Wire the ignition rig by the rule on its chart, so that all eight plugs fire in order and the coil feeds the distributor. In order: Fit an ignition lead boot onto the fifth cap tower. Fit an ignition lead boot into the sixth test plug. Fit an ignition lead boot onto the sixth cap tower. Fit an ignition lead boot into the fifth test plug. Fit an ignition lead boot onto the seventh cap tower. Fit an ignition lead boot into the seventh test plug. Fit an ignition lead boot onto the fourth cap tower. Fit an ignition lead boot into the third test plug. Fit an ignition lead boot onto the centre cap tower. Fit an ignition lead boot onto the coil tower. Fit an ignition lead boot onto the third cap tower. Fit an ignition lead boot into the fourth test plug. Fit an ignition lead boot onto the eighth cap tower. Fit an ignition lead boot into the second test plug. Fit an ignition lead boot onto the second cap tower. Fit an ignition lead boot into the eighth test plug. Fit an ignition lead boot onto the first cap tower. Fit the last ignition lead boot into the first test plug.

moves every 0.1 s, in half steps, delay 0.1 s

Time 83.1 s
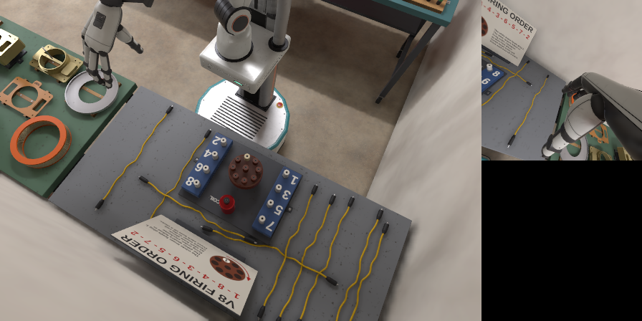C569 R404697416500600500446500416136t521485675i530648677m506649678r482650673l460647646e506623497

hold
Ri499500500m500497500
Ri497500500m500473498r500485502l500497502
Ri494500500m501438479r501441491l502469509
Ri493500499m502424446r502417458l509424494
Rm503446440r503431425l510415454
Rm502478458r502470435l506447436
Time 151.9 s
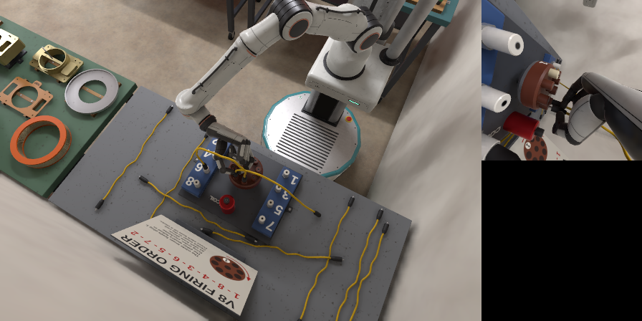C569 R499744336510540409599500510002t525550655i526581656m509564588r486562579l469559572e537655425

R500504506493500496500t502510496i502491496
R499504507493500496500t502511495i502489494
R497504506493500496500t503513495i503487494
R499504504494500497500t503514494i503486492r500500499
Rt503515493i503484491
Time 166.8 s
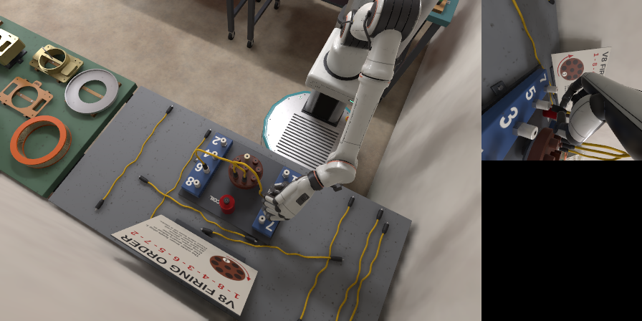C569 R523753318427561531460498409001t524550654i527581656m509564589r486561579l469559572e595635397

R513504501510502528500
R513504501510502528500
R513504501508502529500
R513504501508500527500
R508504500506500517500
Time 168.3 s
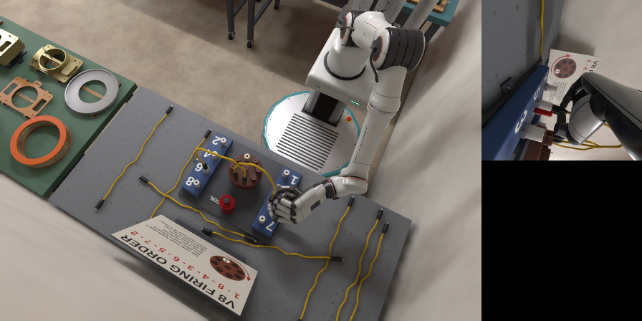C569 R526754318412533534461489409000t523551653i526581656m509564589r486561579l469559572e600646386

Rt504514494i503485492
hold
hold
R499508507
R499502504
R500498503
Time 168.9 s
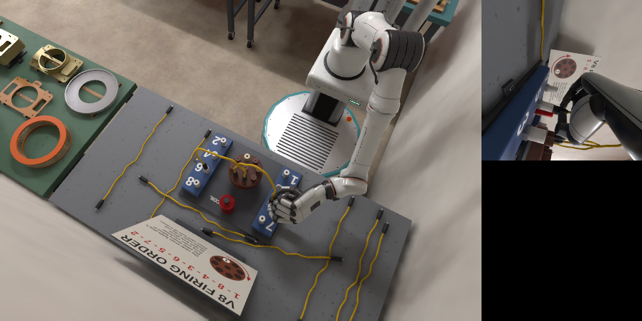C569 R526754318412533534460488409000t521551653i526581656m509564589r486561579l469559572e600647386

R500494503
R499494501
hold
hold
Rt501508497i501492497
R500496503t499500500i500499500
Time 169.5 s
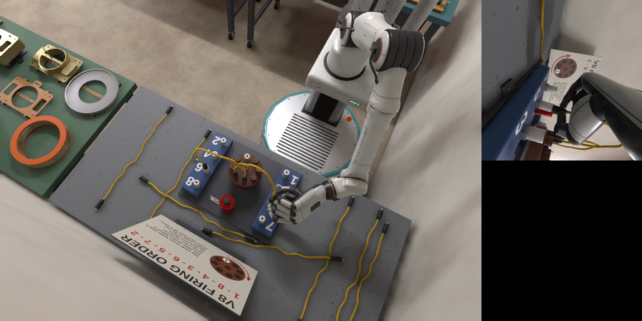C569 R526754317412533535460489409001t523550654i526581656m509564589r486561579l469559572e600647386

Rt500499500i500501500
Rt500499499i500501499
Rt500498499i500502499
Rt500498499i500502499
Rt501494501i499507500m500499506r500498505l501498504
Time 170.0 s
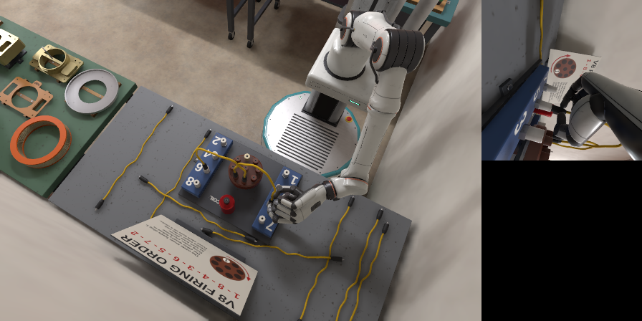C569 R526753317412533535460489409005t522547653i526584656m509564589r486561579l469559572e600646386

Rt501496501m500499508l500498504
Rt501498501m500500508r500496506l501497508
Rm499500508r500498507l500499505
Rt501500500m499499507r500499506l500500505
Rt501500500m500500503r500501505l500500502
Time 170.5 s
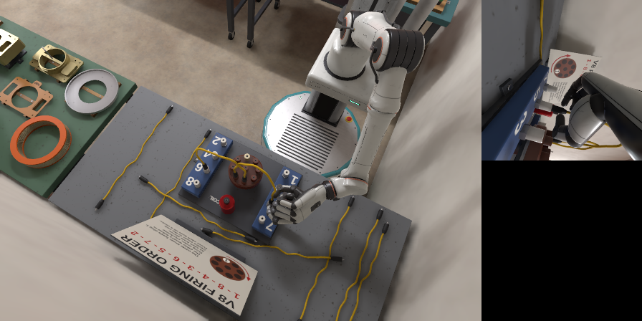C569 R526753317412533535460489409012t524543654i525590656m509563601r486557588l469556580e600647386

Rm500500503r500500503l501500502
R501498501r500500503l501500502
R508498500l501500502
R520496493m500500502l500499502
R539490484
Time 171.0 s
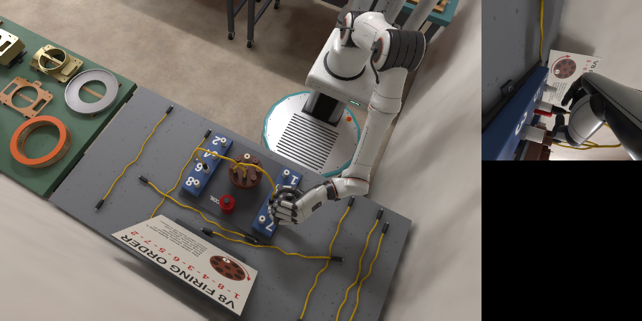C569 R528753317412533535460489409012t524543654i525590656m509562604r486557593l470556584e601647386

R562480473499498499500m500500501
R580472462484488488500t500499500i500501500l501500500
R586468456460472472500
R576470458450462460500
R558480466453462454500
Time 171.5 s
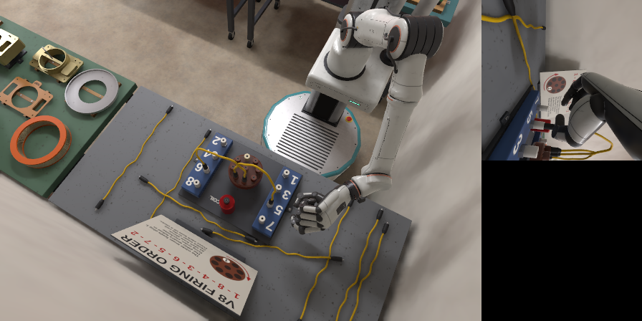C569 R549748305416553509473473407013t524543654i525591656m509562605r486557594l470556584e608636394

R543488471457464450500
R529492475462468452500
R520492478468472455500
R517496478474474454500
R513496480478476453500
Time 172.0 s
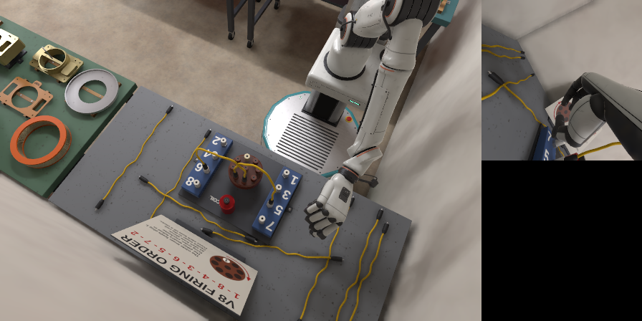C569 R559747295444577470483454413013t524543654i525591656m509562605r486557594l470556584e603628405

R511498483485478454500
R509498484488480457500
R512498484491480459500
R512498484497482462500
R513498482501482463500
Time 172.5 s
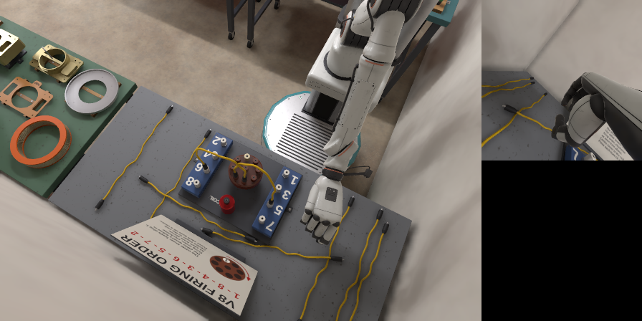C569 R566748288484587454481452415013t524543654i525591656m509562605r486557594l470556584e595626408

R515498478504482466500
R513500477507484469500
R513500477509488473500
R512502475512490475500
R513506474513490477500
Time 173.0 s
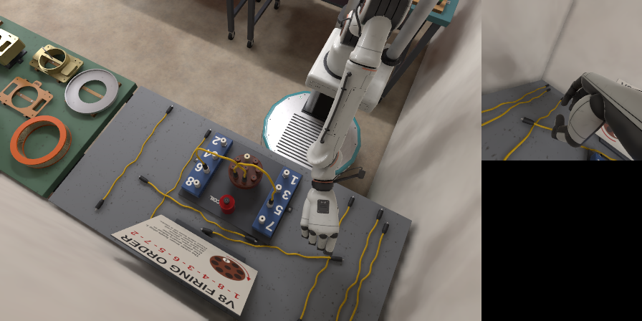C569 R572748281516590460481463409013t524543654i525591656m509562605r486557594l470556584e589629406

R514510475515492478500
R515516478517496478500
R516522479519500479500
R519528479520500481500
R520540481520502483500
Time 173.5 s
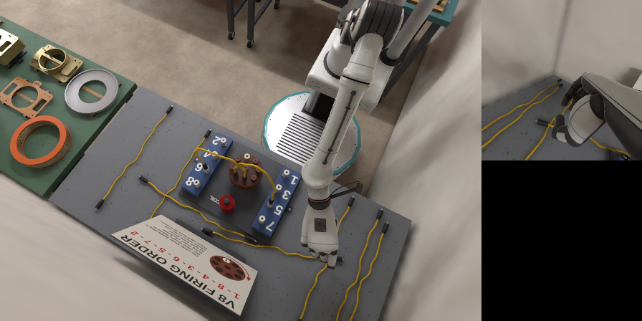C569 R579754275536591477480484403013t524543654i525591656m509562605r486557594l470556584e585637398

R522554482522506485500
R523570486517506491500
R521580492508504497500
R515568498
R511544499
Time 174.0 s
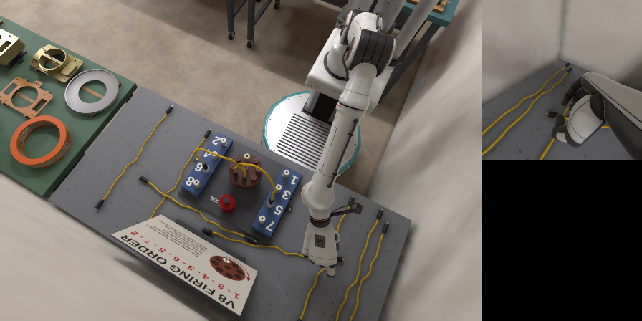C569 R585774271544589491477501403013t524543654i525591656m509562605r486557594l470556584e584651386

R506520500497502500500
hold
hold
R499502501500496500500
R499508499500490500500
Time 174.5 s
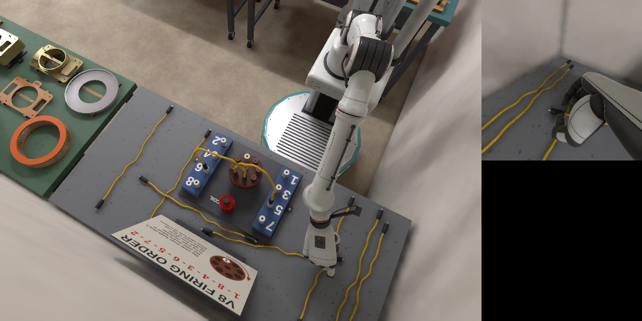C569 R586776271544589490476500403013t524543654i525591656m509562605r486557594l470556584e584653385

R500514497500484500500
R501518499500482500500
R503518497500486500500
R503516497499492501500
R503512500
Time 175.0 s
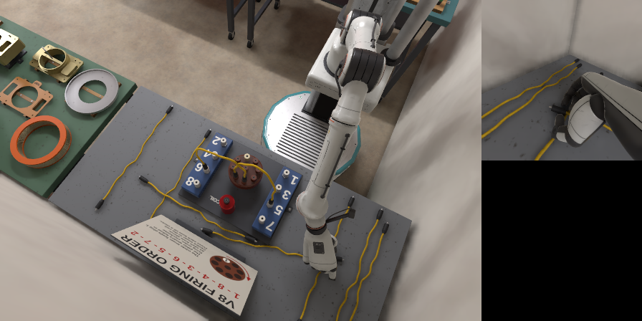C569 R587782270544590496490501400013t524543654i525591656m509562605r486557594l470556584e582660381

R501508501
hold
hold
hold
Rt499505500i500495500
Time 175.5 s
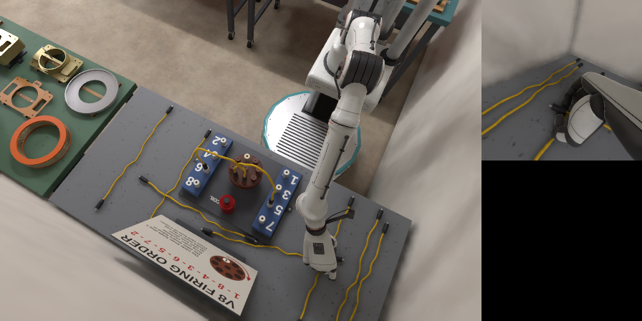C569 R587783270544590496490501400013t525542654i525591656m509562605r486557594l470556584e582661381

hold
Rt500505500
Rt500498500i501495500
R501504501i501495500
Ri500495500
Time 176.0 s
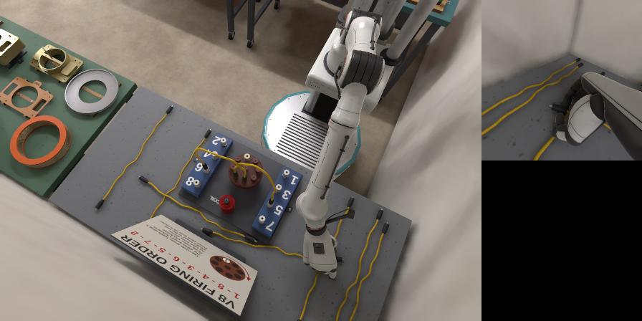C569 R587783270544590496490501400008t525544654i526584657m509562605r486557594l470556584e582661381

Ri500495500
Ri500495500
Ri501495500
Rt500505500i501497498m500500499r500500499l500500499
Rt501512497i502492495m500500496r500500496l500500497
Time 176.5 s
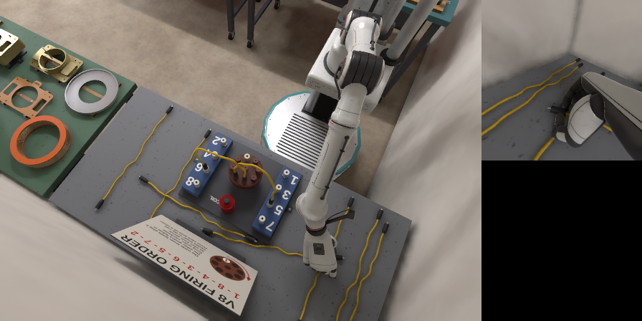C569 R587783269544590496490500400005t525544654i526579657m509562605r486557593l470556584e582661381

Rt501518495i502487492m500499495l501500496
Rt501517494i502486492m500500495r500500496l501501496
Rt501516494m500500495r500500496l501501496
Rt501516494i503485492m500500496r500500496
Rm500500496r500501496l500501497
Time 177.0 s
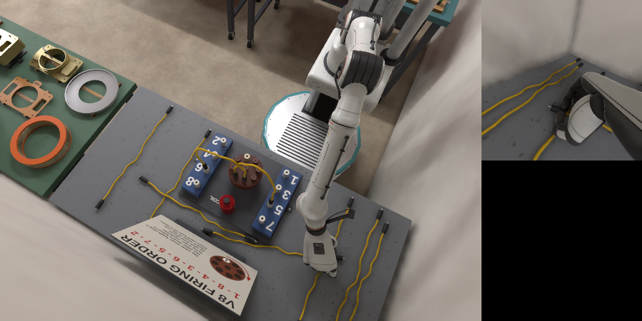C569 R587783270544590496490501400001t525548654i526578656m509562597r486557587l470557578e582661381

Rm500500496r500501496l500501497
R500496503m500500496r499501496l500501497
R501482501500500497500t501517493m500500496r499501496l500501497
R503458500498502493500
R504430496497504486500t501512495i502488494m500501497r500502498l500501498
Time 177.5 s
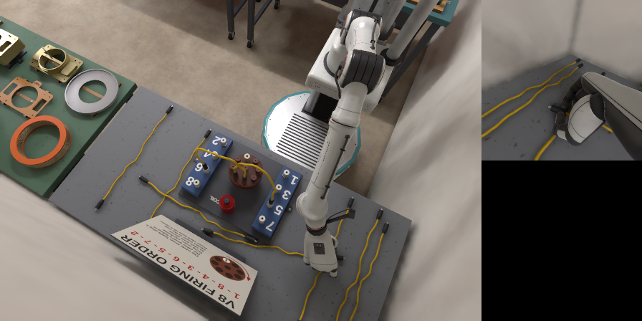C569 R588779269546589496490501401001t525548654i526579656m509562591r486558581l469559574e582659382

R510404492497504473500t501508497i502492496r500502498l500501498
R514390491498506460500t501509497i502490496m500502498
R511376491496506453500t501511496i502489494r499502499
R507370493494504454500t501513495i502487493
R499372499492500458500t501514494i503485492
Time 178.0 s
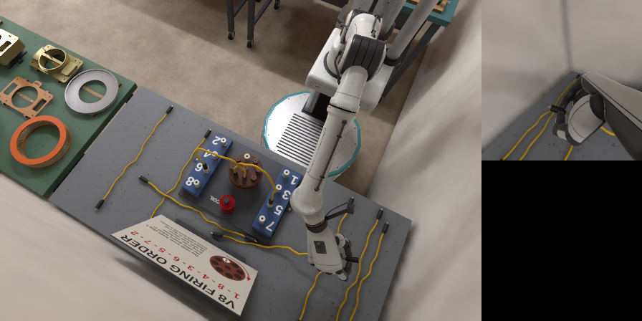C569 R592747266572568489484502401002t525548654i526579657m509564589r485561579l469560572e579652388

R492370506491496462500t501516493i503484491
R484370515489492471500i503483490
R477368525486490482500t502516493
R472370540484486499500
R469374555481480524500
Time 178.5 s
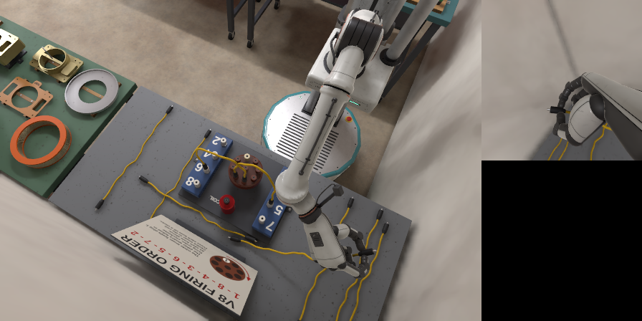C569 R589715269585551488489495401001t524548654i533578657m509564589r485561579l469560572e576646393

R472392566481472548500
R483412572481464569500
R495434571482456579500t505517492
R505448569484450586500
R507458561488446587500
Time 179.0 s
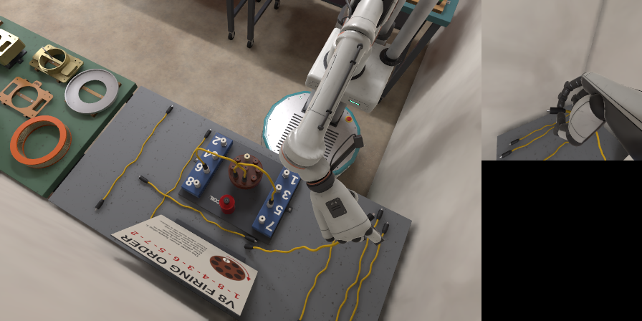C569 R582693287547588496528481406001t523549655i533577657m509564588r485561579l469560572e582629409

R508456553490444585500
R504450547491442584500t506517492
R498440541491442584500
R490430537490440583500
R486422533488438578500
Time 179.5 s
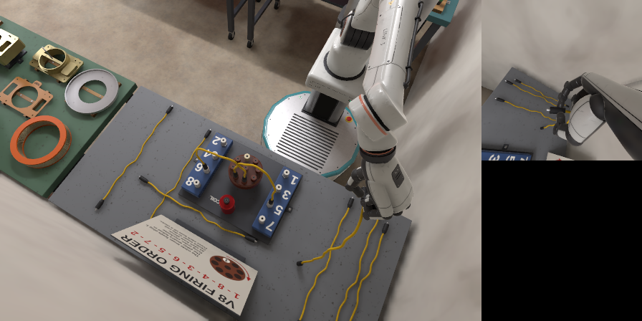C569 R578679300467594487578519440001t524548655i533577657m509564588r485561579l469560572e598617424

R482422532485436576500
R479428535482436570500t507517492i496484490
R479446541481440559500
R479464546479446546500
R480486558478460536500
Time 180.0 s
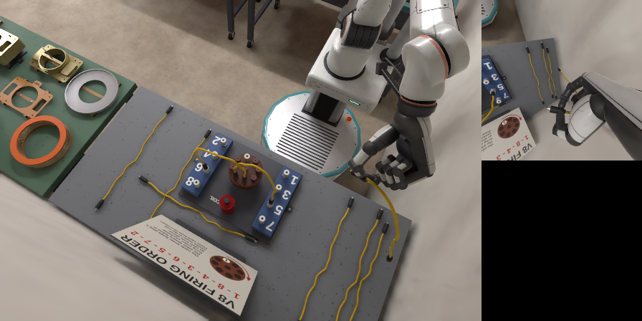C569 R571661307441557443577560479002t526548654i529578657m509564588r485561579l469560572e605611447

R478506572474478525500i500484491
R478522580473490518500
R476546589472502510500
R474572588476510503500
R473598562486510498500
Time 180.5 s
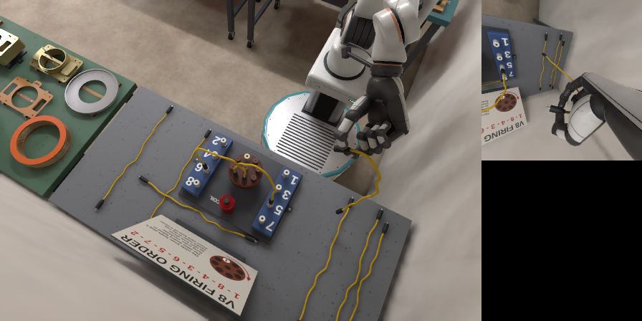C569 R564670328438530427569565468002t527548654i531578658m509564588r485561579l469560572e614613479

R470612533
R461606522503500494500t505517492i499483489
R456584522502498489500
R447564525501498484500i501484490
R439554523498498482500t502517493i503486492
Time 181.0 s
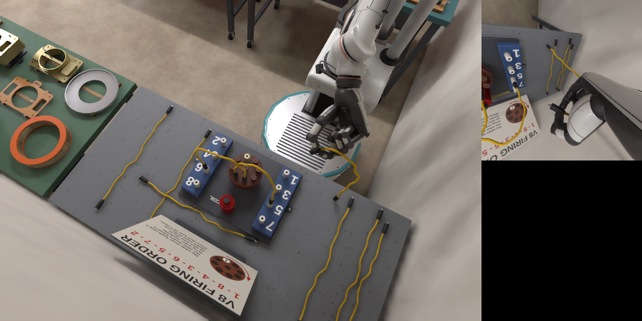C569 R555693335439533428573559466001t530548654i526578657m509564588r485561579l469560572e616613476

R426550525496498478500i501484490
R414552529492496473500t502515494i496483489
R404552531489496471500t503516493
R398556534490498469500i501483490
R397558536492498471500i503485491
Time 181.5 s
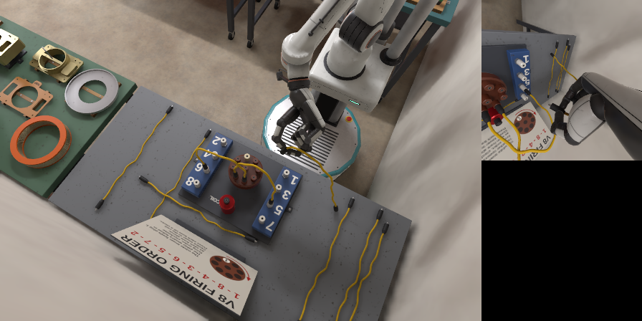C569 R531709343453542422587534465001t530549654i526579657m509564588r485561579l469560572e602610453

R401558534492496471500t501516493
R404558534492496471500
R407562531493498472500
R409568525495498476500
R416570518496498480500
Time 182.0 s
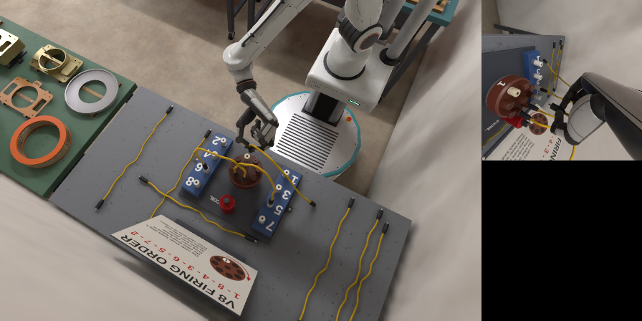C569 R508724350467546418594508467001t530549654i526579657m509564588r485561579l469560572e573618443

R432568503498500487500
R450558490497502494500
R471540482
R488522484501502501500t500515494
R499508489
